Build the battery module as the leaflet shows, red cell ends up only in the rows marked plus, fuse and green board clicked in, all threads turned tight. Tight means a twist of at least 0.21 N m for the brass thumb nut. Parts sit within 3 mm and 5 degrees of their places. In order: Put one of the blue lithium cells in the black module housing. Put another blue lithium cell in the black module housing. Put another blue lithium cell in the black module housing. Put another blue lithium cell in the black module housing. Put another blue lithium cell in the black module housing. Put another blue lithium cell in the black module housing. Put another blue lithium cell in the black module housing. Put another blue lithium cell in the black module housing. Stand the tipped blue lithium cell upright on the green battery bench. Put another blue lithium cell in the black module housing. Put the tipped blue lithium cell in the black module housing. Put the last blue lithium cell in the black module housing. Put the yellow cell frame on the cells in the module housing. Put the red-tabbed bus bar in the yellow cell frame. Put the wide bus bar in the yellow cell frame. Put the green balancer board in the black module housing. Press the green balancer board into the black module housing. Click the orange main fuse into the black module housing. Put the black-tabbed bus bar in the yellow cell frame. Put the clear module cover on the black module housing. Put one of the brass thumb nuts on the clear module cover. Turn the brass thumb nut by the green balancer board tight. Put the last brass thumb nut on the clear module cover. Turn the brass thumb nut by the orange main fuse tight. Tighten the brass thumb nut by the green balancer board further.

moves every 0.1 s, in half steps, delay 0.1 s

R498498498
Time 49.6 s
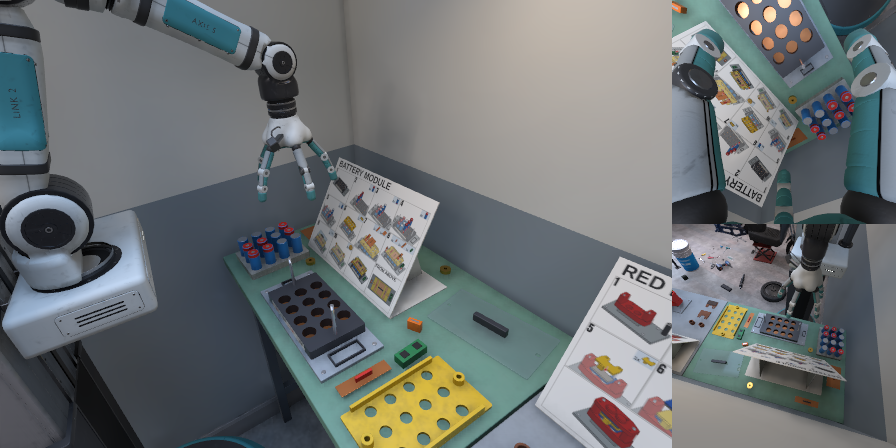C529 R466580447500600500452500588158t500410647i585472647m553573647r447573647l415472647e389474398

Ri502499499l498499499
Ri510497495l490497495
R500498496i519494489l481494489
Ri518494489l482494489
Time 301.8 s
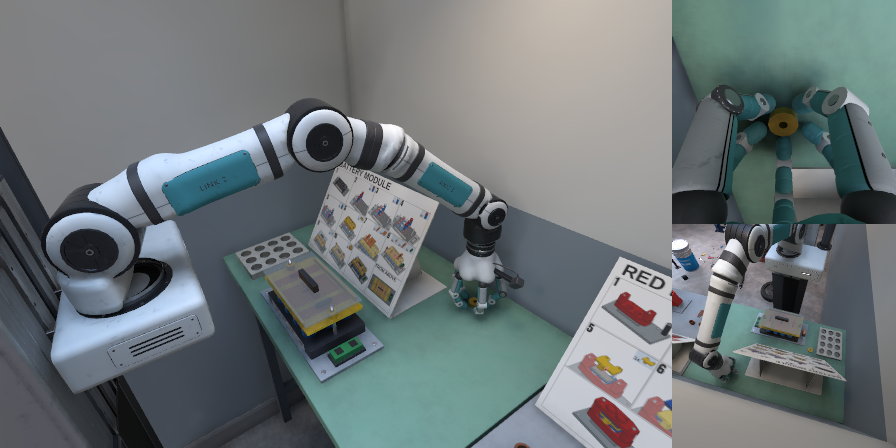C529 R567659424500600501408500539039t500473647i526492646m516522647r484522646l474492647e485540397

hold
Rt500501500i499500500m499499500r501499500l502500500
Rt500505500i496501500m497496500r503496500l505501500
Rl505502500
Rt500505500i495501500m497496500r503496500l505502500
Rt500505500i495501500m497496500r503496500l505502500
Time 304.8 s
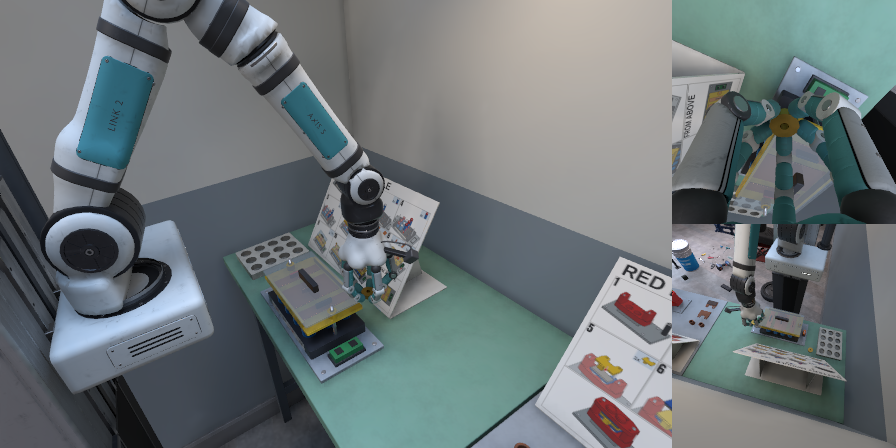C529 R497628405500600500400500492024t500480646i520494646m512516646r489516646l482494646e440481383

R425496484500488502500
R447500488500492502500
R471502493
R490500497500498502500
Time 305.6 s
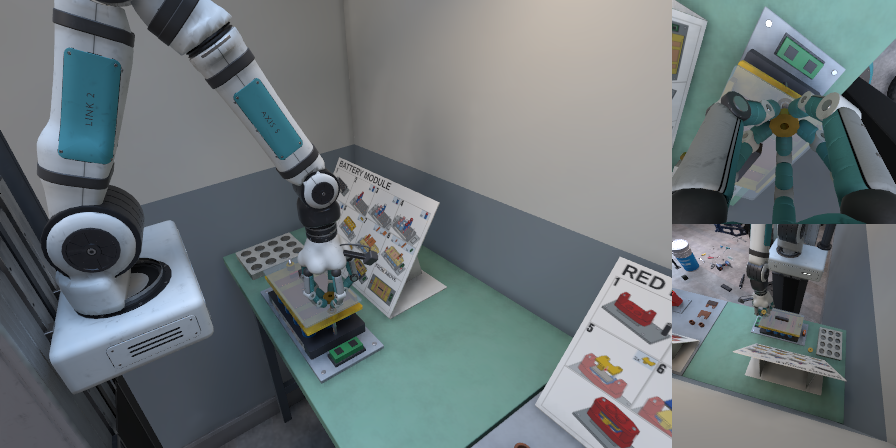C529 R482627402499600500401499483024t500480646i520494646m512516646r489516646l482494646e433478382

hold
R500500496
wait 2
R498498498i482504490m488485489r509486491l517505491
hold
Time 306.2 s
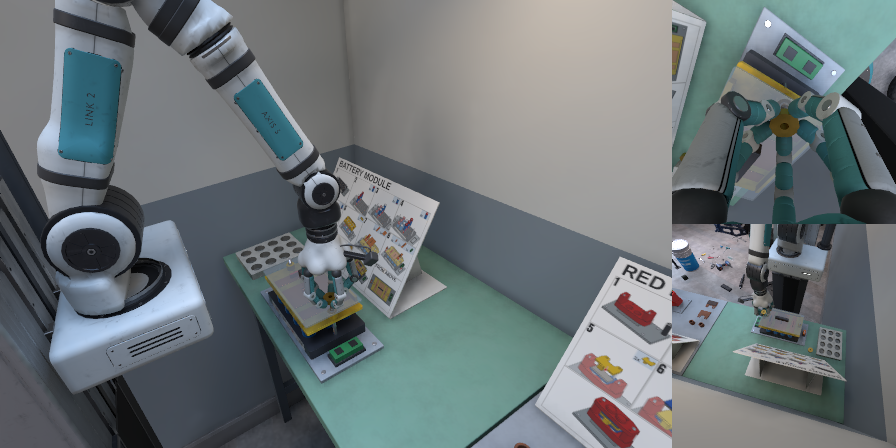C529 R482627402499600500401499483024t500480646i520494646m512516646r489516646l482494646e433478382

hold
R498502498
R498506498
R498508498
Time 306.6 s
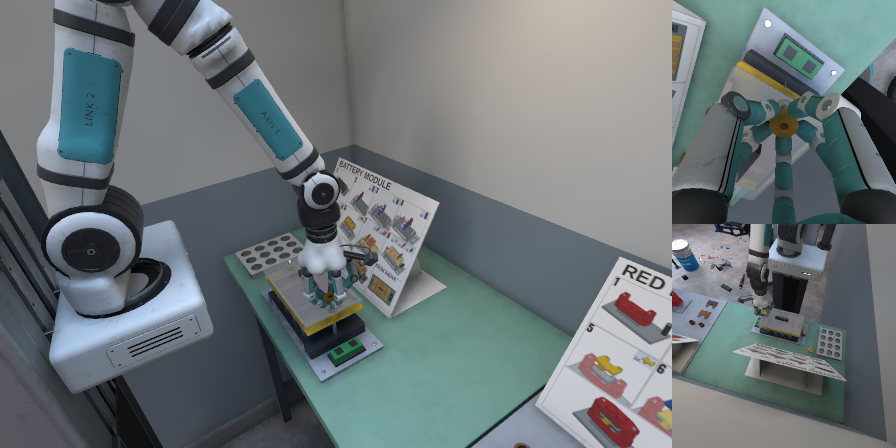C529 R482628402499600500401499483023t500480646i520494646m512516646r488516646l482493647e434478382

R498508498
R498508498500500498500
R498510498
R498510498
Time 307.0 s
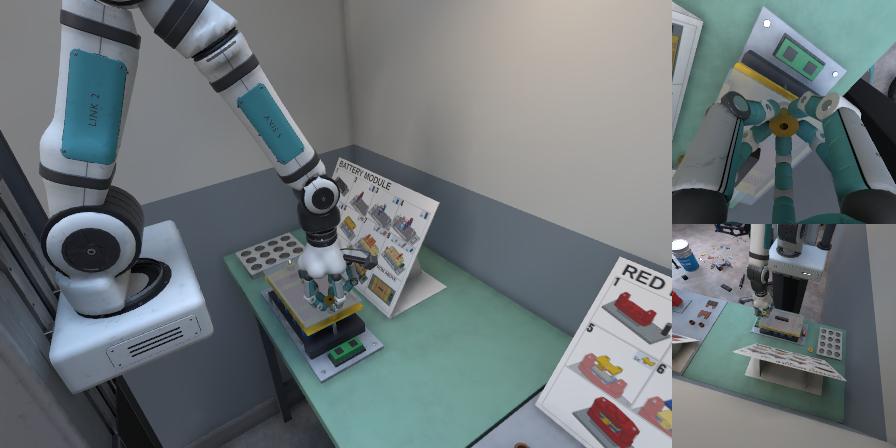C529 R482630402500600500401500483023t500480646i520494646m512516646r488515646l482493647e435479383

R498496498
hold
hold
Ri482503490m489486490r509487491l517507490
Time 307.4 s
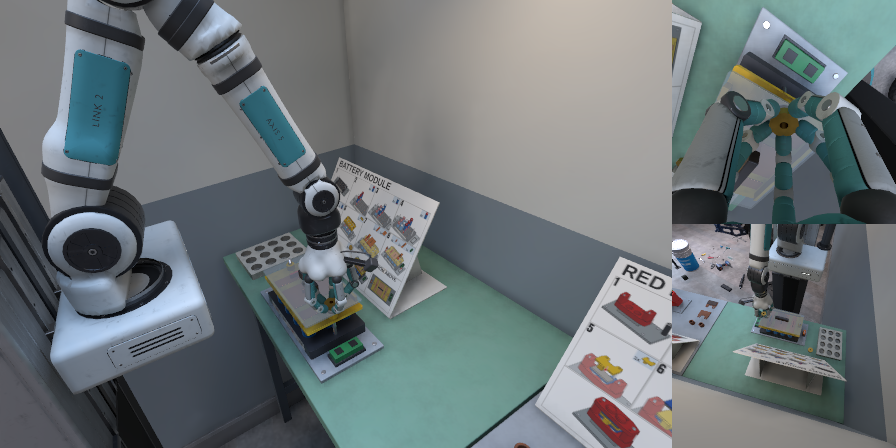C529 R482631402500600500401500483024t500479647i520493646m512516646r488515646l482493647e436479383

hold
hold
R498500500
R498504500
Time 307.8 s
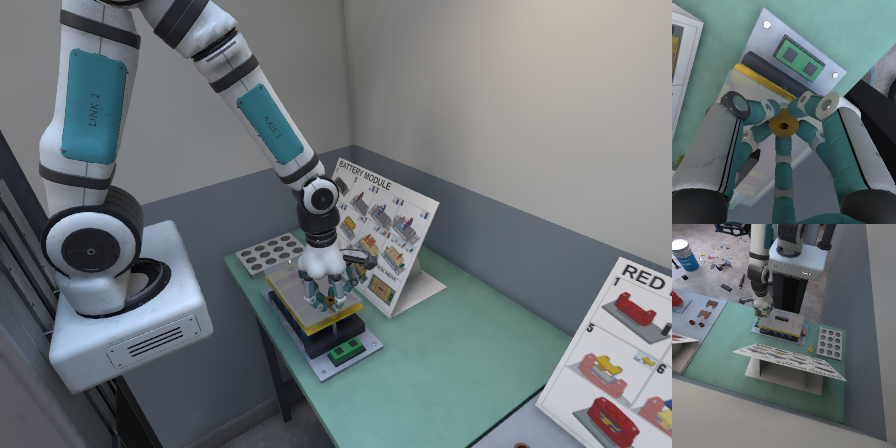C529 R482630402500600500401500483023t500479647i520493646m512515646r488515646l481494647e435479383

R498508498
R496508498
hold
R496500500
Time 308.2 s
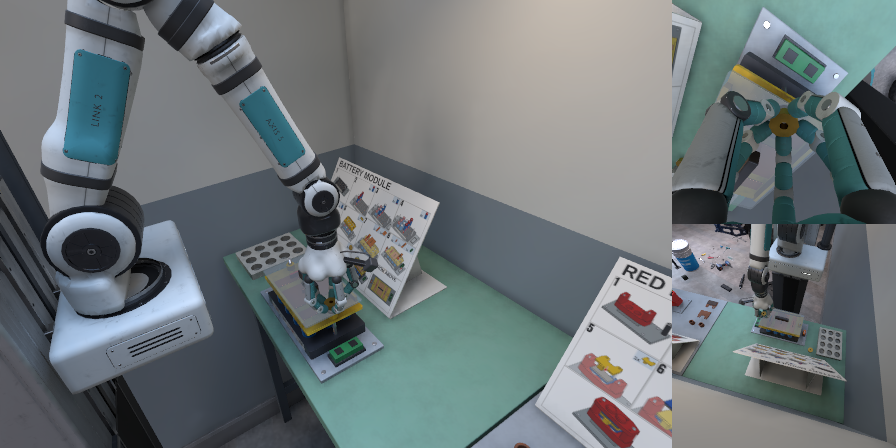C529 R482631402500600500401500483023t500479647i520493646m512515646r488515646l482494646e436479383

hold
hold
R496500500500544502500t501514493m489486491r509488493
R498500498500586502500
R498500498500604500500t501513493i482504491m489487491r508488493l516505491
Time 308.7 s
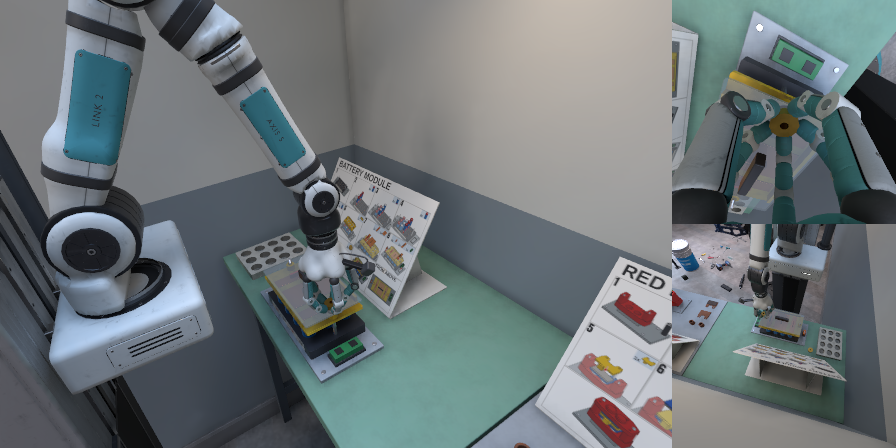C529 R483631402500600500400500504024t500480647i520493646m513515646r489516646l482494646e437479383

R496500498500606500500
R496500498500606500500
R496500498500606500500
R496500498500606502500
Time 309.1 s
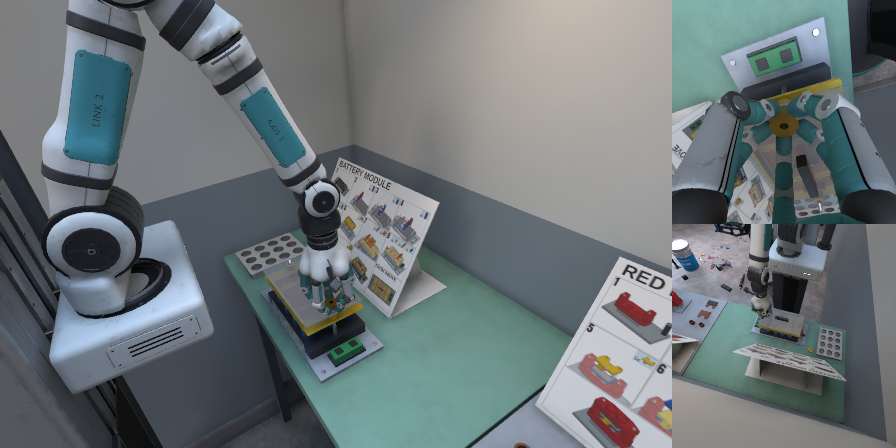C529 R483631402500600500440500580024t500480646i519493646m512515646r489516646l482494646e437479383

R496500498500606502500
R496500498500606500500
R496500500500606500500
R496500500500606500500t501513493i484504491m489488491l516504491
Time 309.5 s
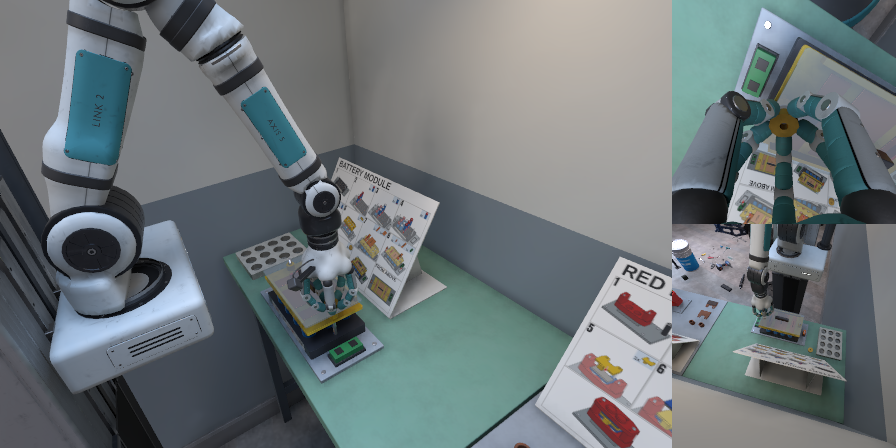C529 R483631402500600500504500600024t500480646i519493646m512515646r488516646l481494647e437479383

R496500500500606500500
R496500500500606500500
R496500500500606502500
R496500500500606502500
